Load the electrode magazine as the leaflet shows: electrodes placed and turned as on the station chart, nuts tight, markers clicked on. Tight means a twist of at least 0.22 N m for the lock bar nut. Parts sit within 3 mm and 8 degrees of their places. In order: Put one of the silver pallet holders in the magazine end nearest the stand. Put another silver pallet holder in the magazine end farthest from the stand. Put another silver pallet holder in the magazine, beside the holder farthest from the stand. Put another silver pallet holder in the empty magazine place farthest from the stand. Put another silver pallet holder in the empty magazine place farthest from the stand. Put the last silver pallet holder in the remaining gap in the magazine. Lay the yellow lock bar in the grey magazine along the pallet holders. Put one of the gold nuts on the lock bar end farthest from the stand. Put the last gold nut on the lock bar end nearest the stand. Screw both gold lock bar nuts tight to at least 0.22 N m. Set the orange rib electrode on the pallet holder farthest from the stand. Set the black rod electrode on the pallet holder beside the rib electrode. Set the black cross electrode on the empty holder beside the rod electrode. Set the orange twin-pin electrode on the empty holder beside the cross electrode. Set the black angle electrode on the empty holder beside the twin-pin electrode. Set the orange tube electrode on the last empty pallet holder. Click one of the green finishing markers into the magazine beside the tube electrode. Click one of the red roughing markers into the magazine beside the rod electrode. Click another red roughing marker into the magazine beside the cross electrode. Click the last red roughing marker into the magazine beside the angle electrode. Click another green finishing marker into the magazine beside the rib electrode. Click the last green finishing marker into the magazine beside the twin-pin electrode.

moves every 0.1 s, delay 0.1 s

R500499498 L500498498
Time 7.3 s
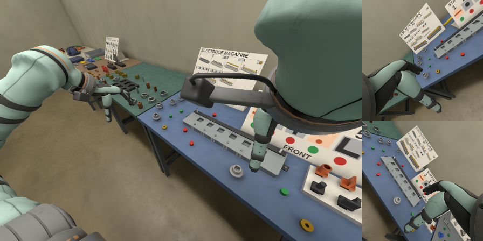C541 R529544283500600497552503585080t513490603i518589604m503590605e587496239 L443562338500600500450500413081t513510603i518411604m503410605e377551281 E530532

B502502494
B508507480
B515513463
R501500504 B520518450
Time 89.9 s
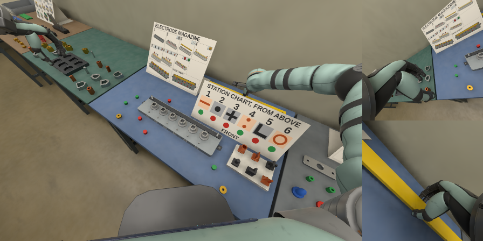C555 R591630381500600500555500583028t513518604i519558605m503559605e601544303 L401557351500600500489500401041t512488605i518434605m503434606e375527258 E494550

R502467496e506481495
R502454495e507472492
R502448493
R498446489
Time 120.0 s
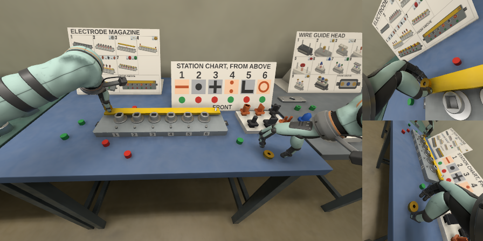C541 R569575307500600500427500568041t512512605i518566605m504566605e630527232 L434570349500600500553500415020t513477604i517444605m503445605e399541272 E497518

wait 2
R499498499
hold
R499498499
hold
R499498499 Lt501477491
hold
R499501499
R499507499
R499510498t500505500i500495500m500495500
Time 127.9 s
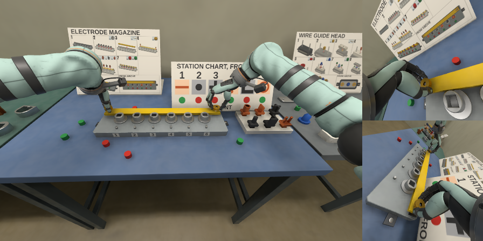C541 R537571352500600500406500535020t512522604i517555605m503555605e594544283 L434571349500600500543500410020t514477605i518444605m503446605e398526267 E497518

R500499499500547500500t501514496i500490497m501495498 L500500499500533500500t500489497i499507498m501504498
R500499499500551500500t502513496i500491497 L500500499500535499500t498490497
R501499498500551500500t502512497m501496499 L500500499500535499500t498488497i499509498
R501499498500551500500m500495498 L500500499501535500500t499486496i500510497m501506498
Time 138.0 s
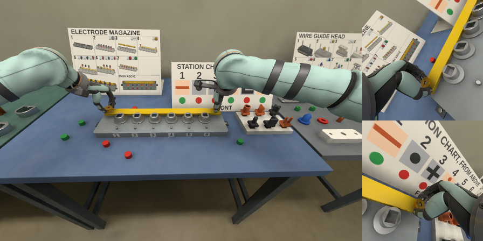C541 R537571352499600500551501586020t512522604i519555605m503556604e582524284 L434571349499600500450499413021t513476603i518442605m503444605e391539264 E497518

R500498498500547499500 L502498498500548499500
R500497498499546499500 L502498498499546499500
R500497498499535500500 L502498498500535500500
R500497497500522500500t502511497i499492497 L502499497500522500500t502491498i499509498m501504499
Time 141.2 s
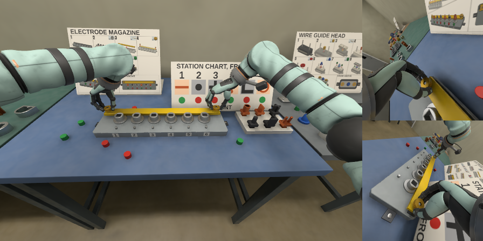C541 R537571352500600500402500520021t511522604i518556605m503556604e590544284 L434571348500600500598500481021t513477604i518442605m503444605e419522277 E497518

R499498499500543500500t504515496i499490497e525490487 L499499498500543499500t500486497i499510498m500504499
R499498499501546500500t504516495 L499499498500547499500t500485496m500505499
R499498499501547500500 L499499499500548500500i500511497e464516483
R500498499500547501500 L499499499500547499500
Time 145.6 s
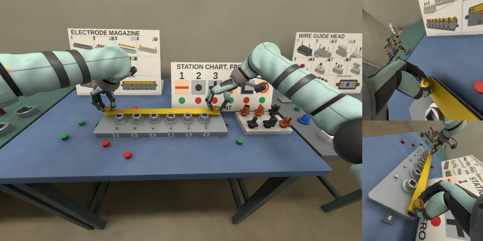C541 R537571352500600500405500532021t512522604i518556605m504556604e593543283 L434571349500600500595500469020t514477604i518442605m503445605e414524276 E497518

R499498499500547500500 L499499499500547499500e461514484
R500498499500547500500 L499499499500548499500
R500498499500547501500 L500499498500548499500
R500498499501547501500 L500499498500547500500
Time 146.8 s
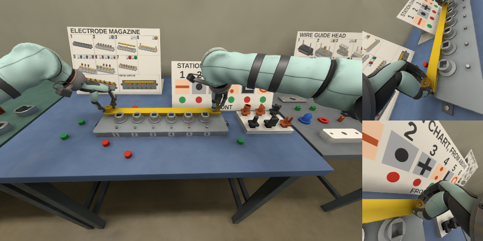C541 R537571352499600500577500563021t513522604i518556605m503556605e572520285 L434571348500600500423499436020t513476604i518442605m503444605e396542268 E497518

R500498497500535500500 L502498498500536500500
R500498497500523500500t502512497i500493498m500497499 L502498497500522500500t500490498i499509498m501505499
R500498497500508500500t501504499i500497499m500499499 L502498497500507501500t500496499i500503499m500501499
R500498497500493500500t500499500i500501500m500501500 L501498497500493501500t501500500i500499500m500499500
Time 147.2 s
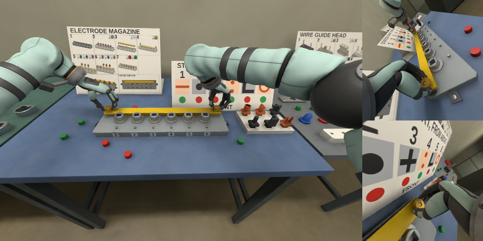C541 R537571352500600500597500523021t512522604i518556605m503557605e560520286 L434571348501600500403501477021t512477604i518443605m503445605e405542274 E497518

R500499497500475500500t500498500m500501500 L500498497500475501500t501500500i500498500m500498500e480499487
R500499498500461500500t500498500i500501500m500501500 L500498498500460501500t501501500i500497500m500498500
R501498498500455501500t500497500i500501500m500502500 L500498498500453500500t501502500i500497500m500498500
R501499498499453501500t500496500i500502500m500503500 L501499499501452500500t500503500i500496500m500497500
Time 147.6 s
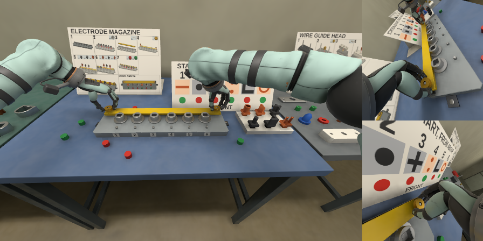C541 R537571352501600500584499554025t513521604i518559605m503558605e571520286 L434571348499600499416499446025t512478604i518440605m503442605e396542269 E497518

R501499499500453501500t500497500e541516493 L501499499501452500500
R501499500500453501500i499502500 L501498499501453499500t500502500i500499500m500497500
R501499499500453501500t500499500i500501500 L501498499501453500500t500502500i500501500
R501499499500453501500m500501500 L501498499501453500500t500502500m500499500
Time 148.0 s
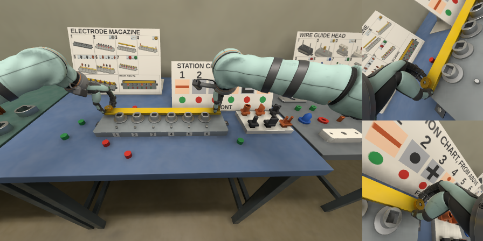C541 R536571352501600500519500598031t513517604i517561605m503561605e593528281 L434571348500600499481499402031t513481604i518437605m503438605e391534263 E497518

R502499499500453501500 L502498499501453500500i499501500
R501499499500453501500 L501498499500453501500e527484518
R501499499499453501500 L501498499500453501500
R501499500499453501500 L500498499500453501500
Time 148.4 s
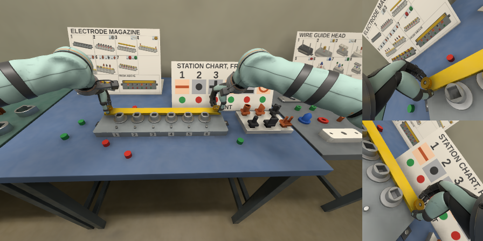C541 R537571352501600500450500586032t513517604i518561605m503562605e599536279 L434571349501600500551499414033t512483604i518438605m503438605e401527269 E497518

R500499500500453501500 L500498498500453501500
R500499499500455501500i500501500 L501498498500454501500
R500499498500461501500 L501498499500461501500
R499499498500470500500t500503500i500497500m500498500 L500498498500470501500t500498500i500502500m500503500
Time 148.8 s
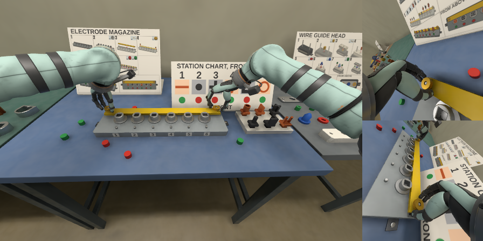C541 R537571352500600500406500534032t513517604i518562605m503562605e591543284 L434571348501600500594499466033t512483604i517438605m503438605e417522277 E497518

R498498498500480500500t500505500i500495500m500496500 L500498498500480501500t500496500i500505500m500506500
R499498498500488500500m500496500 L500498498500488500500
R500498498500494499500t500501500i500495500m500496500 L500498498500495500500t500497500i500505500m500506499
Rt500499500i500496500m500496500 L500498498t501500500i500501500m500501500
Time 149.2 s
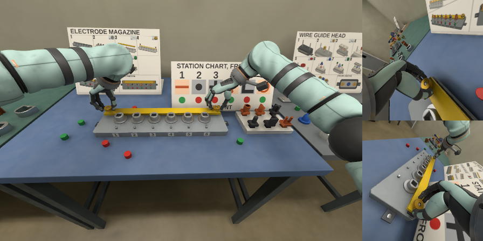C541 R537571352499600500400499507025t513520604i518558605m503558605e585543286 L434571348500600500600500493025t512480604i517442605m503443605e424522279 E497518

Rt500505499i500497499m501500500 Lt501494499i500504499m500501499
Rt501512497i499494498m500499499 L500498498500500500500t501488497i500507498m501503499
R500498498500502500500t501517496i499491497m500497499 L500499498500502500500t501485496i500509497m501504498
R500498498500512500500t501515496m500497499 L500499498500511500500
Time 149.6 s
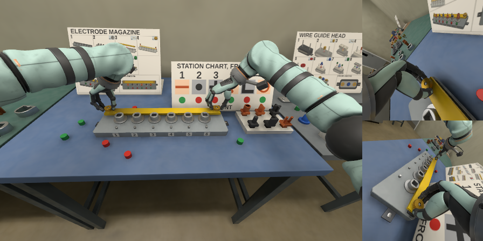C541 R537571352500600500400500507022t513521604i518556605m504556604e585543286 L434571348500600500600500492022t513478604i518443605m504445605e423522279 E497518

R499498498500524500500t502515496i500489497m500496499 L500498498500523500500t501485496i500510497m500505498
R499498498500535500500e525495488 L499498498500535500500m500505499
R500498499500543500500 L499499499500543499500
R500498498501546500500 L500499498500546499500
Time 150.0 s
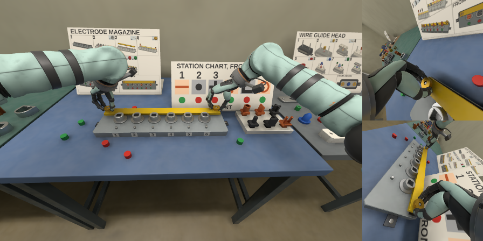C541 R537571352501600499412501547021t512522604i518556605m503555605e596540281 L434571348500600500588500453021t513477604i518443605m504445605e409524274 E497518

R499498498501547500500 L500499498500547500500
R499498499500547501500 L500499499500547499500
R500498499500547501500 L500499499500547499500
R499498498500547500500 L500499498500547499500
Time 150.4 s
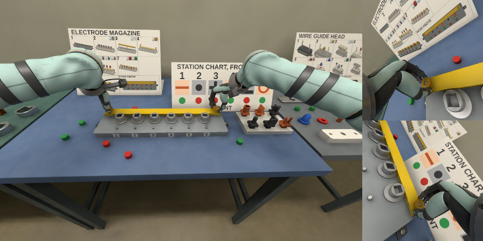C541 R537571352499600499464501593021t511522604i518556605m503556605e598532279 L434571349500600500536500407020t513477604i518443605m503445605e395531266 E497518

R499498498500547499500 L501498498500548499500
R500498498500547499500t505515496 L501499498500547499500
R500498499500548499500e459481512 L500498498500547499500
R500498499500547499500 L501498498499547499500t502487497i499512497m500506498
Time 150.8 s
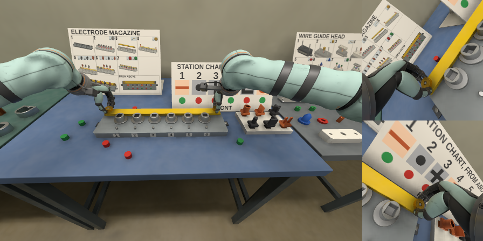C541 R537571352499600499534501594021t511522604i518556605m503556605e586524283 L434571349499600500466500406020t512477604i518443605m503445605e390538263 E497518

R500497498500547498500 L501499498499547499500
R500498498500548498500 L501498498500547499500
R500498498500546499500 L501498498500546499500
R500497498500535499500 L502499497500536500500
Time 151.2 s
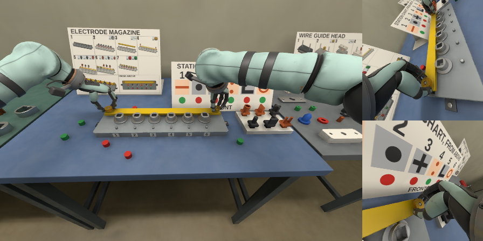C541 R537571352499600500588501548021t512522604i518556605m503556605e566519286 L434571349500600500413500451020t513476604i518442605m503445605e399543271 E497518

R500497498500522499500t504512497i499492498m500497499 L502499497500522500500t501491497i499510497m501505498
R500498498500507499500t501504499i500497499m500499499 L501498497500507500500t500496499i500503499m500501499
R500498498500493500500t500499500i500501500m500501500 L501498497499494501500t501500500i500499500m500499500
R500498498500476500500t500499500i500501500m500501500 L500498497499475501500t501500500i501498500m500498500e480498487
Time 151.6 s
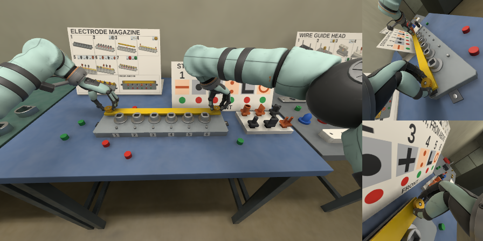C541 R537571352500600500597500525022t511522604i518557605m503556604e561519286 L434571349501600500403501475022t513478604i518442605m503444605e404543274 E497518

R500498498499461500500t500498500i500501500m500502500 L500499497500459501500t501501500i500498500m500498500
R500498498500454500500t500497500i500502500m500502500 L501499497500453500500t501502500i500497500m500498500
R501498498500453500500t500496500i500503500m500503500 L501498498500452500500t500504500i500496500m500496500
R501499499500453501500m500503500 L501499499501452500500t500504500m500496500
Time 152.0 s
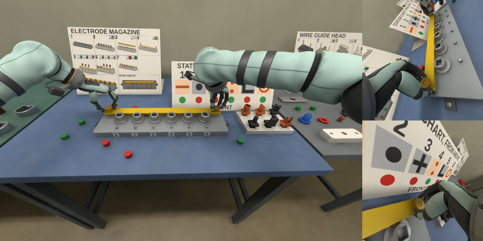C541 R537571352500600500566500575027t511519604i518560605m503559605e580522284 L434571348499600499433499425027t513479604i518439605m503441605e392539264 E497518

R501499499500453501500m500502500 L501498499501453499500i500499500
R501499499500453501500 L501498499501453499500t500502500i500501500
R501499499500453501500t501499500 L501498499501453500500m501500500
R502499499500453501500m500501500 L502498499500453500500
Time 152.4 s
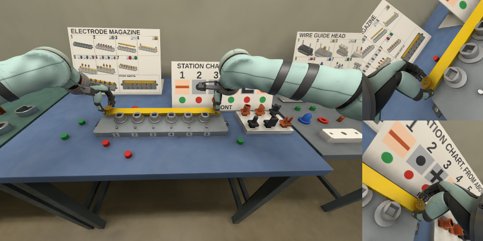C541 R536571352500600500501500600032t511517604i518561605m503561605e596530280 L434571348500600499499499400033t513483604i518437605m503437605e392532264 E497518

R502499500500453501500 L502498499500453501500e528484519
R501499500499453500500 L501499499500453501500
R501499499499453500500 L500498499500453501500
R500500499499453501500 L500499499500453501500
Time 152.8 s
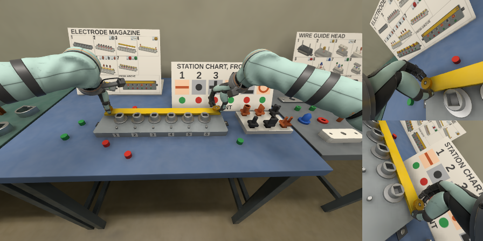C541 R537571352501600500435501576033t512516604i518562605m503562605e598538280 L434571349501600500565499424033t513483604i518437605m504437605e404525271 E497518

R500499499500455501500 L501498499500454501500
R499499499500461501500 L501498498500461501500
R499499498500470501500t500502501i499497500m501498501 L500497497500470501500t500498500i499503500m500503500
R499498498500480500500t500504501i499495500m501496501 L500498498499480501500t500496500i500505500m500505500
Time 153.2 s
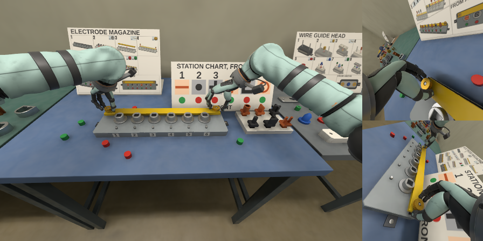C541 R537571352500600500404500528033t512516604i518562605m503562605e591542284 L434571349501600500596499472033t513483604i518437605m504437605e417522276 E497518

R499498498500488499500t500505500i500495500m500495500 L500498498499488500500t500496500i500505500m500505500
R500498498500494499500t500506500i500495500m500494500 L500498498500494500500t500496500i500505500m500505500
R500498498t500505499i500497499m500499499 Lt499500500i500501500m500501500
Rt501510498i500494498m500498499 Lt500495499i500504499m500501499
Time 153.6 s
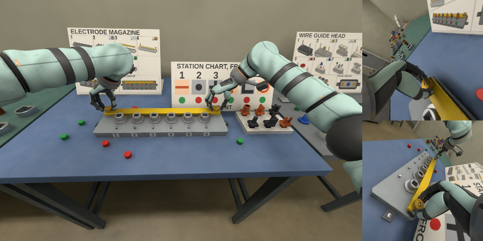C541 R537571352500600500400500506023t513521605i518557606m503556605e585543287 L434571348500600500600500493024t513480604i518443606m504444605e424522279 E497518

Rt501515495i499490496m500497498 Lt501489498i499507498m500502499
R499498498501502500500t501516495i499489497 L500499498500502500500t501486496i499509497m500503498
R499498498501512500500t501516495i499488497m500496499 L500499498500512500500m500503499
R500498498500524500500e520497492 L499499498500523500500t501486496i500511497m500505499
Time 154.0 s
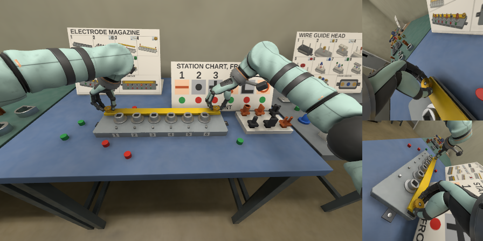C541 R536571352500600500401500510021t512522604i517556605m503555604e585543286 L434571348500600500599500489022t513478604i517443605m504444604e424522279 E497518

R500498499500535500500 L499499498500535500500
R500498499500543500500t503514496i500490497m500497499 L499499498500543499500t500486496i500512497
R499498498500546500500t504516496i500489497 L499499498500546499500t500485496
R499498499500547500500 L499499498500548499500
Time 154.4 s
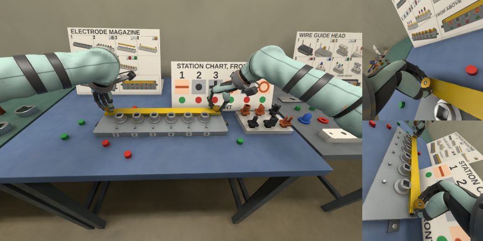C541 R537571352501600500427501569021t511522604i518556605m503555605e599537280 L434571348500600500573500432021t514478604i518443605m504445605e405526272 E497518

R499498499500547501500m500496499 L500499498500548499500e469514483
R500498498501547500500 L500499499500547499500
R500498498501547500500 L500499498500547499500
R499498499500547500500 L500499498500548499500
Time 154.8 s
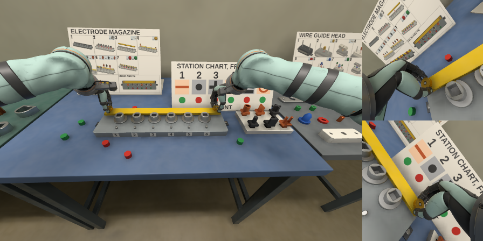C541 R537571352499600500490500599020t511523604i518556605m503556605e596529279 L434571348500600499510499401021t513477604i519443605m503445605e393531264 E497518

R500498499500547499500t505514496 L500499498500548499500
R500498499500548499500 L500499498500547499500
R500498498500548499500 L500498498500547499500
R500498498500547499500 L500498499500547499500
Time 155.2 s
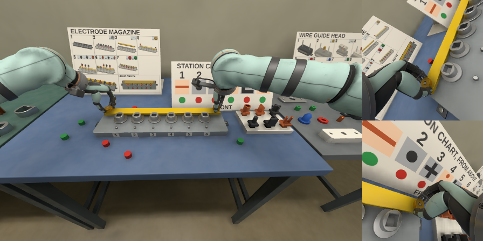C541 R537571352499600500558501581021t512522604i518556605m503555605e582522283 L434571348499600499442499418021t513476604i519443605m503444605e391538264 E497518

R499498498499547499500 L501499498500547499500t501487496m500506497
R499497498499545499500t505514496i499490497m501497499 L501499498500545499500
R499497498500535498500 L501498498500535499500
R500497498500522499500t503510498i499492498m500498499 L501498498500522500500t501490498i499510498m501504499
